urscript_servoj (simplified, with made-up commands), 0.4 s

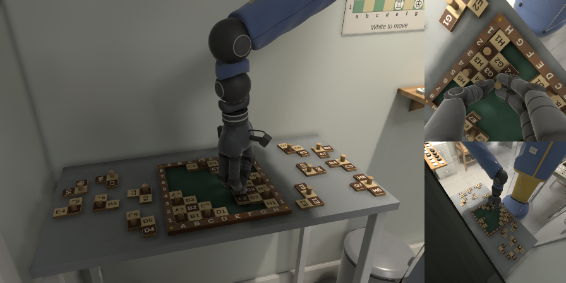R joints 107 29 -120 118 -70 2 64, 645 -139 40, 1 -10 -100, -37 93 -9, 1, tips 0 -12 176, 15 13 178, -15 11 177. Torso joints 626. Camera 96 300 514, 75 -49 -45, -56 -83 -2
servoj([1.8670, 0.5099, -2.0938, 2.0680, -1.2198, 0.0357, 1.1217])
rq_move(253)
set_thumb([0.000, -0.012, 0.176])
set_index([0.015, 0.013, 0.178])
set_middle([-0.015, 0.011, 0.177])
set_torso([0.626])

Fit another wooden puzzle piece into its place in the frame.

servoj([1.8600, 0.5108, -2.0960, 2.0655, -1.2170, 0.0282, 1.1190])
rq_move(255)
set_thumb([0.000, -0.010, 0.175])
set_index([0.015, 0.010, 0.177])
set_middle([-0.015, 0.009, 0.177])
